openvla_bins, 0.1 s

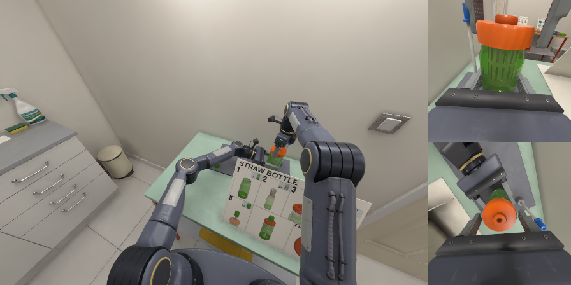R 326 40 715, 0 75 67, 68 -49 54, 84. L 333 106 772, 94 32 -10, -29 64 -71, 70. Base. Camera 686, 0 -75 -67

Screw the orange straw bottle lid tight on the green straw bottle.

128 128 128 128 128 128 194 128 128 128 128 128 128 140 128 128 128
